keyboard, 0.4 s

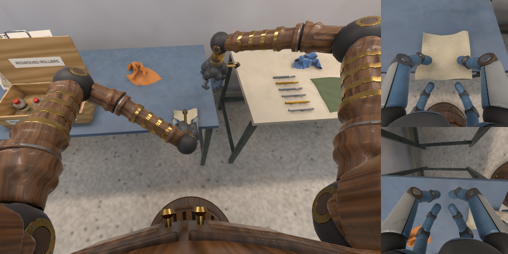R 116 674 692, -1 98 21, -66 15 -73, 35, tips 0 -28 179, 27 0 179, 0 27 179, -27 0 179. L -26 785 459, -4 74 67, 67 -47 57, 90, tips 0 55 179, 55 0 179, 0 -55 179, -54 0 178. Base. Camera 793, 0 86 51, 100 0 0

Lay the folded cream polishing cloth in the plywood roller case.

R> a1 L> a1 w6
